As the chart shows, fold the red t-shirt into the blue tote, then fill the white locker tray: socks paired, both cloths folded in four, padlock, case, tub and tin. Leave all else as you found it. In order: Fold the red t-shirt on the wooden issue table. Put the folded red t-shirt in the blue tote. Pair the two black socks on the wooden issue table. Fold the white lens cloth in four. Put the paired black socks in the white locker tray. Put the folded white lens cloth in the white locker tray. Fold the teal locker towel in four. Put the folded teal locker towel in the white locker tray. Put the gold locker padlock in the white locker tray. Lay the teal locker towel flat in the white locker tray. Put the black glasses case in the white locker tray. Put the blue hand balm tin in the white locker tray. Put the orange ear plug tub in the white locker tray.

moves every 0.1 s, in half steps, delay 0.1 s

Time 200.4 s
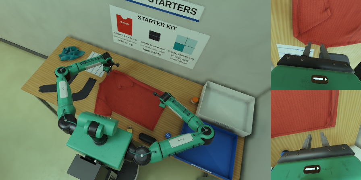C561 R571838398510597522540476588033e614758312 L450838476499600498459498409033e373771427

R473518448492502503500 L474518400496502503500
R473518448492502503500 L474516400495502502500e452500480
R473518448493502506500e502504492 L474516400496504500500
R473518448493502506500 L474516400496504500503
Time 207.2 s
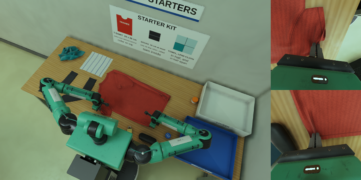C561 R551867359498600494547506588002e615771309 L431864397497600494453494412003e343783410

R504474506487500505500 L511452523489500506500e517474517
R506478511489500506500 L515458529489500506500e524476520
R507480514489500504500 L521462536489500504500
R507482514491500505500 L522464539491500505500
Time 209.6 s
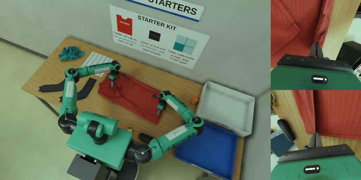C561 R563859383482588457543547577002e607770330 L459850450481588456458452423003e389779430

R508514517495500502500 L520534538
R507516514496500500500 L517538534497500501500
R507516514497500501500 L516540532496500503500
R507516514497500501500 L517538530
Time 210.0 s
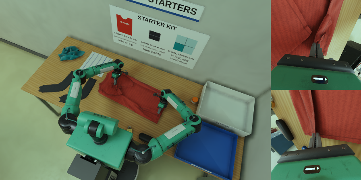C561 R565863387480586453542551575002e605773335 L463857459480586453458449425003e402784430

R507512510497500501500 L514530522499502502500
R502510505 L508520515
L502510505500500500500
L498502499
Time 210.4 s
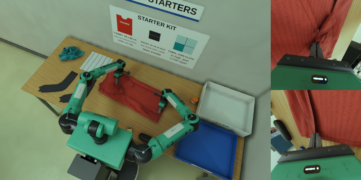C561 R567866389479585452541552574002e603776337 L466864464479585451459447426003e413789428

R501496498
Re495498511
Le513500500
hold
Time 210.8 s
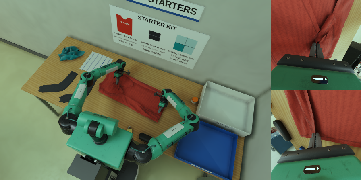C561 R567866389480585452541552575002e603775338 L466865464479585451459447426003e413790428

hold
hold
hold
L496498498
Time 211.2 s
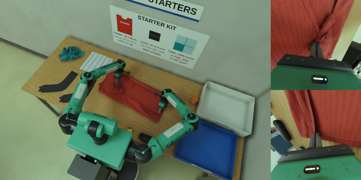C561 R567866389480585452541552575002e603775338 L466865464479585451459447426003e414789428

hold
hold
hold
R499498502 L498498499
R501498507 L501498503503500499500
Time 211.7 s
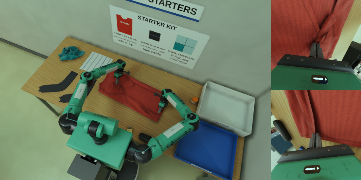C561 R567866389480585452541552575002e603775338 L466865464479585451459447426003e413789429

R505498513 L504498506505500498500
R509498518 L504496511505500498500
R511498518 L506496511506500496500
R511500518 L508498512506500496500
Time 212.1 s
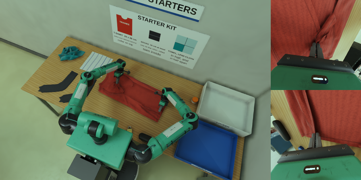C561 R568866393480585452541552575002e601775340 L467865467480587454458450424003e414789429

R510500520 L506498511508500497500
R509498519 L506498511508500497500
R507498514 L502498510
R505498509 L502498505503500499500
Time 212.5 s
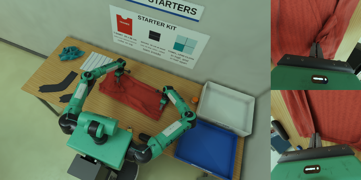C561 R571866397480585452541552574002e599776342 L469865469482589459457455422003e414788429

R503498504 L500498500503500499500
hold
hold
hold
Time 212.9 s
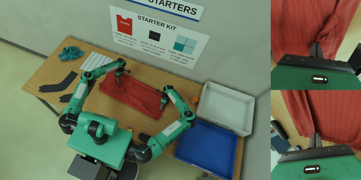C561 R571866398480585452541552575002e599777343 L469865470483590460457456421003e414788429

hold
R498498499499500502510 L499498497500500500510
L499498497500500500509
R498498499500500500514 L497498496500500500511
hold
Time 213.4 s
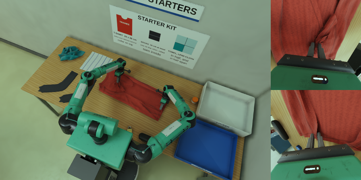C561 R571866398479585451541553574012e599777343 L469865470483590460457456421012e415788429

hold
hold
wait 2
R503492504 L501492503503500499500
R506486511501500498500 L505484509505500498500
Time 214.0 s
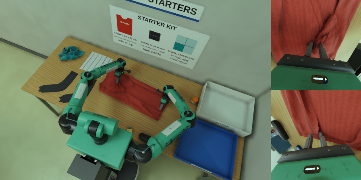C561 R571866398479585451541553574024e599777343 L469865470483590460457456421024e414788429

R509480519504500497500 L508474517511500496500
R511474525506500496500 L509468519514498493503
R508468521509502495500 L508464515516492494503
R500466515512506492504 L508462506518486495500
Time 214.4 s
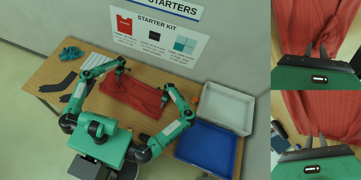C561 R574862403481587454542550576024e598776345 L471860474486593467456464417027e413785429

R490464507518508491500e515468487 L507462499520478496500e466470506
R486462502518510489503 L505462494519474498504e466468506
R483460499519510487500 L506462492519472498500
R483462499519512487500 L506464492519472498503
